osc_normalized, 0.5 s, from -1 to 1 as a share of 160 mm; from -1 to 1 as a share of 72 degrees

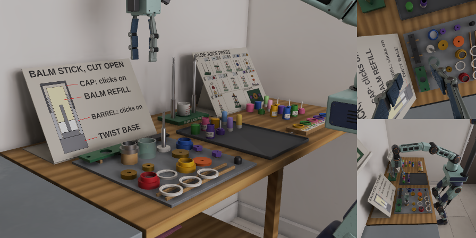R 668 219 308, 0 0 -100, -100 -1 0, 68. Base. Camera -263 1087 441, 65 -72 -26, -74 -67 1

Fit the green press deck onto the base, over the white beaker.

[0.000, 0.000, 0.000, 0.000, 0.000, 0.000, 0.01, -0.001, 0.502, 0.002]
